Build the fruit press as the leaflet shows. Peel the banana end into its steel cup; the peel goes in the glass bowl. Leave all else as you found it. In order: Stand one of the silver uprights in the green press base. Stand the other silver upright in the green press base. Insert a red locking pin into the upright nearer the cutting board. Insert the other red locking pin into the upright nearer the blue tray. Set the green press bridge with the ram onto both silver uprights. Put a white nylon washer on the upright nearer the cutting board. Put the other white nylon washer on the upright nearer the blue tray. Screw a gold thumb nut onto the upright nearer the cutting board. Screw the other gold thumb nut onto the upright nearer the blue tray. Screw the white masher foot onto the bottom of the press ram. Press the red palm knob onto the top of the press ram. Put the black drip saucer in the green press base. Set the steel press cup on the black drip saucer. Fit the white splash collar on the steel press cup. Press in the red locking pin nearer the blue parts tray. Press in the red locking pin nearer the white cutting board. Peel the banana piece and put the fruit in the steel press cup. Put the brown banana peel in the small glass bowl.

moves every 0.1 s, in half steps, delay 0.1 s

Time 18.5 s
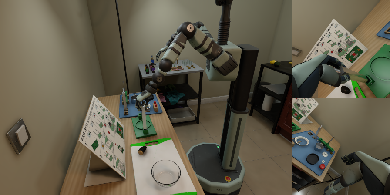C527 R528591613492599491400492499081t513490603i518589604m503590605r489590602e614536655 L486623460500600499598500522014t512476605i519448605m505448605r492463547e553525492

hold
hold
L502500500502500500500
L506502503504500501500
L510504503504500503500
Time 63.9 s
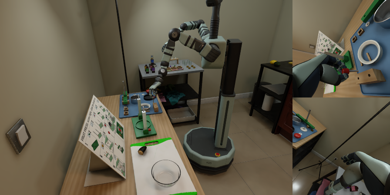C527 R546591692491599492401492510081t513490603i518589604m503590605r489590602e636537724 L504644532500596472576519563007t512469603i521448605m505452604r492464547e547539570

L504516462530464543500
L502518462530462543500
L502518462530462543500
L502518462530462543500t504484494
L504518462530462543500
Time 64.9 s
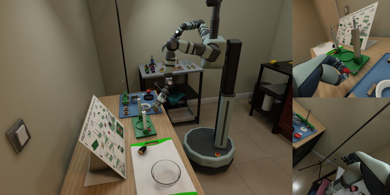C527 R546591692491599492401491510081t513490603i518589604m503590605r489590602e636537724 L503653514435576498504505600007t513470604i521448605m505452604r492464547e541555548

L497526467528464539500
L490530470525468534500
L479536479517480523500t504484494i497512496
L474538488506492511500
L483526495502498502500
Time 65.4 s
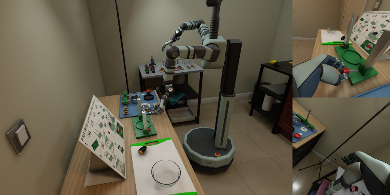C527 R546591692491599492401491510081t513490603i518589604m503590605r489590602e636537724 L498662506417555492479483596007t513470604i520448606m505453604r492464547e540567542

hold
L502498500
hold
hold
hold
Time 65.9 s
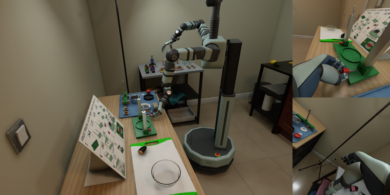C527 R547591692491599492401491510081t513490603i518589604m503590605r489590602e636536724 L497663506417556492479483596007t514470604i520448606m505453604r492464547e540568542

L500498502499496506500
L501496506498490516500
L500496510495488521500
L500496510495488519500t501484494i498513495m499504498
L499496506498492514500
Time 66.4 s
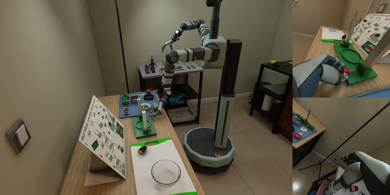C527 R546591692491599492401492510081t513490603i518589604m503590605r489590602e636536724 L497662507412545485475483595007t514470604i520448606m505453604r492464547e539574545

L496496501499496508500
L492498499499498504500
L490498498
L490498497
L490498497
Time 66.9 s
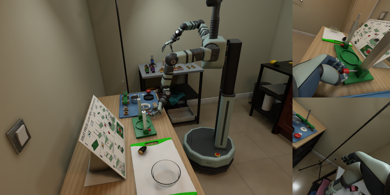C527 R546591692491599492401491510081t513490603i518589604m503590605r489590602e636536724 L494662507411542482473482595007t512470604i519448605m504453604r492464547e539576546

L490500497
L488498498
L502498500
hold
hold
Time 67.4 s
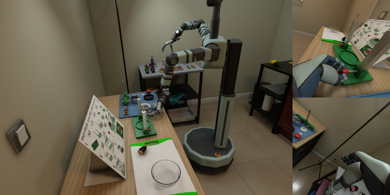C527 R547591692491599492401491510081t513490603i518589604m503590605r489590602e636536724 L494662507411542482473482595007t511470603i519448605m504452604r492464547e539576546

Lt505484494
hold
hold
L508498501
L516500502
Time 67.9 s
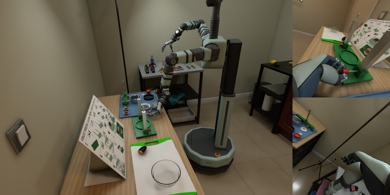C527 R547591692491599492401491510081t513490603i518589604m503590605r489590602e636536724 L494662507411542483473482595007t512470604i519448605m504453604r492464547e539576546

L520500503
L522500503
hold
hold
hold
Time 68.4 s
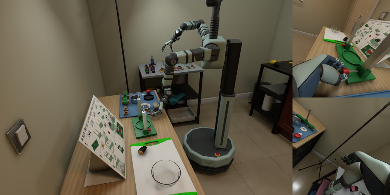C527 R547591692491599492401491510081t513490603i518589604m503590605r489590602e636536724 L498662508411542483473482595007t512470604i519448605m504453604r492464547e539576546

hold
L500498500500498498500
L496496499500496498500
L492496499500494498500
L490498498
L490498498
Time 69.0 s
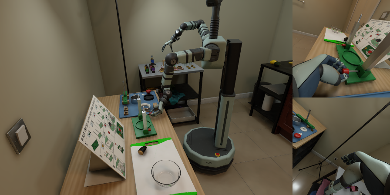C527 R546591692491599492401492510081t513490603i518589604m503590605r489590602e636536724 L497662508412543480470483594007t512470604i519448605m504453604r492464547e539575546

L490498497
L490498497
L490498497
L492498497
L502498500
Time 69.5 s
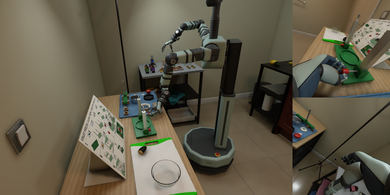C527 R547591692491599492401491510081t513490603i518589604m503590605r489590602e636536724 L494662507412543480470483594007t512470604i519448605m504453604r492464547e539575546

hold
hold
hold
hold
hold
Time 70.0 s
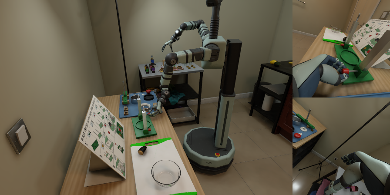C527 R546591692491599492401492510081t513490603i518589604m503590605r489590602e636536724 L494662507412543480470483594007t512470604i519448605m504453604r492464547e539575546

hold
L508500499t505485495i498513495
L514500500
L520498503
L520498503
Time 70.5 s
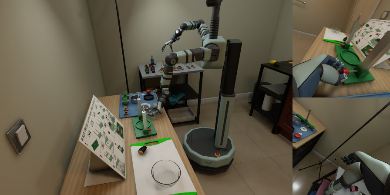C527 R546591692491599492401492510081t513490603i518589604m503590605r489590602e636536724 L496662508412543480470483594007t513470604i519448605m504453604r492464547e539575546

hold
hold
hold
hold
L500500498500506502500
L498500498499510504500
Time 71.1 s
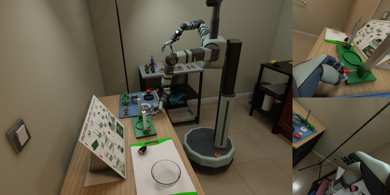C527 R546591692491599492401492510081t513490603i518589604m503590605r489590602e636536724 L497662508412543480470482594007t513470604i519448605m504453604r492464547e539575546

L496498497
L492498497t503484494m501503499
L490498497
L490498497
L490498498
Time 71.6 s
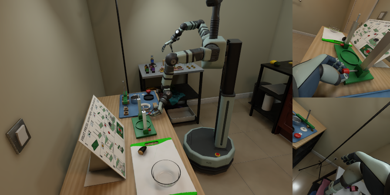C527 R546591692491599492401492510081t513490603i518589604m503590605r489590602e636536724 L495662507411542484474482595007t513470604i519448605m505453604r492464547e539575545

L490498498
L492498499
L502498500
hold
hold
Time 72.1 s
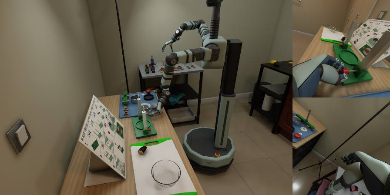C527 R547591692491599492401491510081t513490603i518589604m503590605r489590602e636536724 L494662507411542484474482595007t513470604i519448605m505453605r492464547e539575545

hold
hold
hold
hold
L508500499
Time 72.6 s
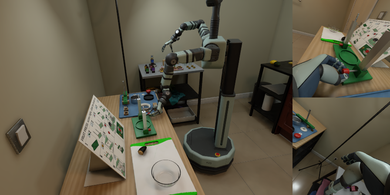C527 R547591692491599492401491510081t513490603i518589604m503590605r489590602e636536724 L494662507411542484474482595007t513470604i519448605m505453605r492464547e539575545

L516498502
L522498503
L522498503
hold
hold
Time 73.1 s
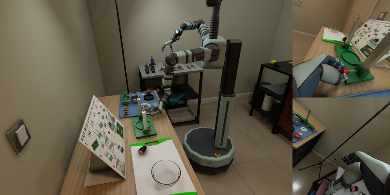C527 R546591692491599492401492510081t513490603i518589604m503590605r489590602e636536724 L498662508411542484474482595007t513470604i519448605m505453605r492464547e539576545

hold
hold
L500500498
L497502495
L493504495
L491504495
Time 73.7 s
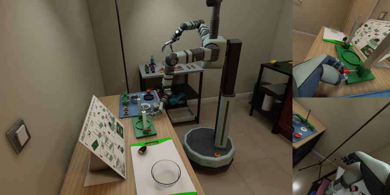C527 R546591692491599492401492510081t513490603i518589604m503590605r489590602e636536724 L497662507411542484474482595007t513470604i519448605m505453605r492464547e539576545

L491504495
L491502495
L492500497
L492498499
L490498498
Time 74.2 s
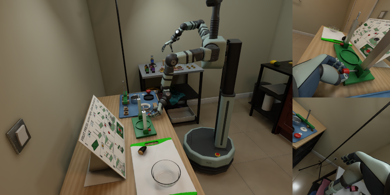C527 R546591692491599492401492510081t513490603i518589604m503590605r489590602e636536724 L494663506411542484474482595007t513470604i519448605m505453605r492464547e539577545

L490498498
L490498497
L490498497
L490498497
L492500499
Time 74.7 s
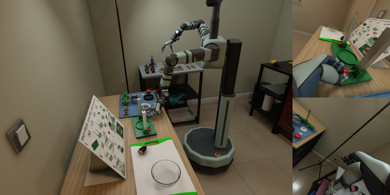C527 R546591692491599492401492510081t513490603i518589604m503590605r489590602e636536724 L491663505411542484474482595007t513470604i519448605m505453605r492464547e539577545

L492498499
L490498498
L490498497
L490498497500502500500
L490498497
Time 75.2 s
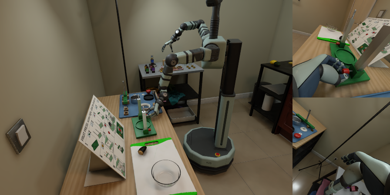C527 R546591692491599492401492510081t513490603i518589604m503590605r489590602e636536724 L488663505410542484475482595007t513470604i519448605m505453605r492464547e539577545

L490498498
L492498499
L492498499
L490498498t502485495i499513495m499504498
L492500499
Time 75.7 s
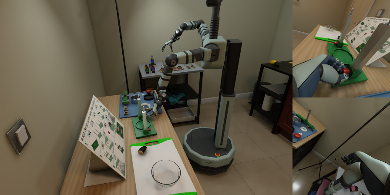C527 R547591692491599492401491510081t513490603i518589604m503590605r489590602e636536724 L486663504411542484475483595007t512470604i520448605m505453604r492464547e539577545

hold
hold
hold
hold
hold
Lt502492498i499506498m500502499
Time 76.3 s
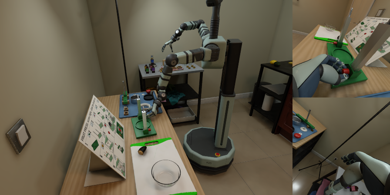C527 R547591692491599492401492510081t513490603i518589604m503590605r489590602e636536724 L485663504411542484475483595007t512470604i521449605m505453604r492464546e539577545

Lt500501500i500501500m500501500
Li500499500m500499500
hold
Lt500500499i500499500m500498500
Lt500501500i500499500
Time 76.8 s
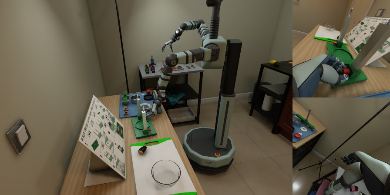C527 R547591692491599492401492510081t513490603i518589604m503590605r489590602e636536724 L485663504411542484475483595010t512472604i521447605m505452605r492464546e539577545

Lt500505500i500495500m500494500
Lt500508500i499491499m500490500r500502503
Lt501507500i499493500r500502506
Lt501505500i499497500m501493501r500501506
Li500501500m501495501r500500506
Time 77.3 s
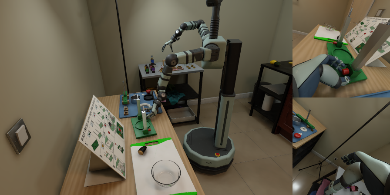C527 R547591692491599492401491510081t513490603i518589604m503590605r489590602e636536724 L485663505411542484475483595026t512480604i520439605m505442604r492467551e539577545

Li500502500m501496501r500499507
Lr500499507
Lr499499506
L508496499
L524490502r499499503
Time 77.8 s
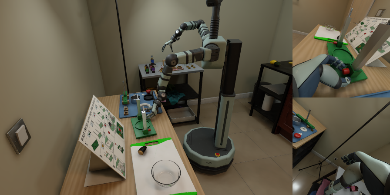C527 R546591692491599492401491510081t513490603i518589604m503590605r489590602e636537724 L486663505411542484475482595028t513481604i520440605m506439605r491466560e539577545

L538474504m499500500r500500498
L544454505m499501500r501501496
L540438506r501501495
L536434505m500501500
L526448504
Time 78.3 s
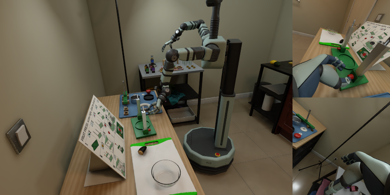C527 R547591692491599492401491510081t513490603i518589604m503590605r489590602e636536724 L496650507410542485475482595028t513481604i520440605m505440605r492466556e540565542

L512474502
hold
hold
L502500498
B502501504
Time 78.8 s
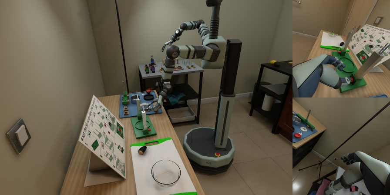C527 R546591692491599492401492510081t513490603i518589604m503590605r489590602e636536724 L496648507410542485475482595028t513481604i520440605m505440605r492466556e541562541

B509503517
B518506535
B527508552
B532511563
B535512568
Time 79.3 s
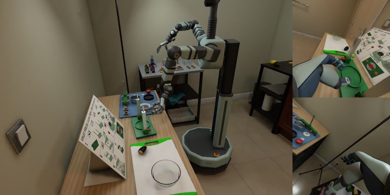C527 R525591678492599490400491497081t513490603i518589604m503590605r489590602e609536721 L501648487413542472462482591028t513481604i520441605m505440605r492466556e540562527

B534512565
B529510557
B522507543
B512504525
hold
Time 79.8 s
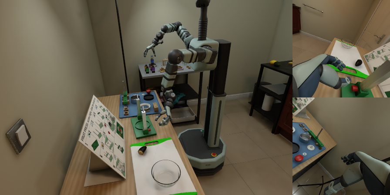C527 R499591652494599490403492479081t513490603i518589604m503590605r489590602e575537712 L510649461420542457447482583028t513481604i520441605m505440605r492466556e541562508

hold
hold
hold
hold
hold
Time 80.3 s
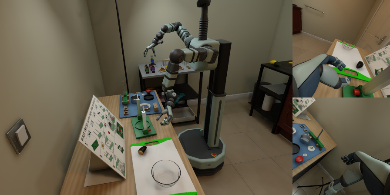C527 R500591654494599489403491479081t513490603i518589604m503590605r489590602e575536712 L510648462420542457447482583028t513481604i520441605m505440605r492466556e542562508

hold
hold
hold
hold
L501496531496514497500t500502500i500498500m500498500
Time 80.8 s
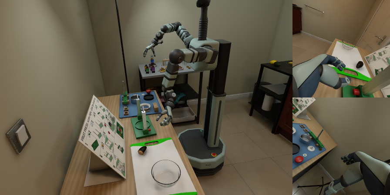C527 R500591653494599489403491479081t513490603i518589604m503590605r489590602e575536712 L510648462420542458447482583028t513481604i520440605m505440605r492466556e541562508

L501492561493530493500t500506500i500494500m500495500
L499488589490544488500t500509500i500491500m500492500
L493486598488548488500t500509500i500491500m500491500
L484488605486552488500
L474490603486554488500
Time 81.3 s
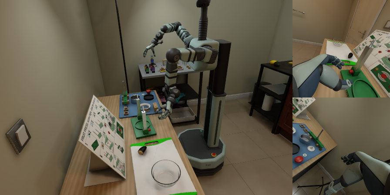C527 R500591654494599489403492479081t513490603i518589604m503590605r489590602e575536712 L507646487413548488484495599048t512491604i520430605m505430605r492466556e536562519

L467492600486554488500
L463492598488552488500
L461492599488552486500e491458570
L457494599488552486500e495450596
L453496594488552488500e498456631
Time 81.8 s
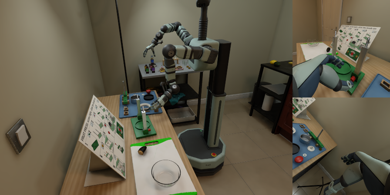C527 R500591653494599489403492479081t513490603i518589604m503590605r489590602e575536712 L497645511421558519526504596049t512492604i520430605m505429605r492466556e533555536

L450496591488550488500e507474655
L444494591488550486500e517494652
L439498592488550486500e518504606
L434498591490550486500e512502552
L430500588490550486500e503498509
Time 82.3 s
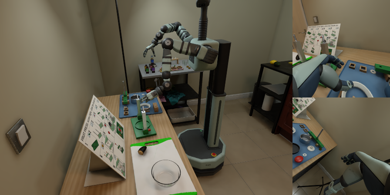C527 R500591654494599489403491479081t513490603i518589604m503590605r489590602e575536712 L481644534441569542565509575049t512492604i520430605m505429605r492466556e536553566

L428500586490550486500e497494481
L429500584490550488500e492496462
L427500584490550488500e489502454
L423500579490546488500e486514447
L418500574490544488500e483532451
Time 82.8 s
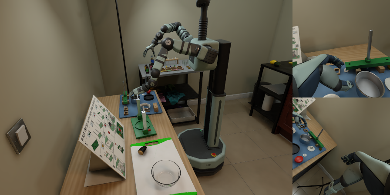C527 R500591654494599489403491479081t513490603i518589604m503590605r489590602e575537712 L462645557472579555592505540049t512492604i520430605m505429605r492466556e534552557

L415502568491542491500
L420502561491538493500
L434504549493530493500
L461500528495518495500
hold
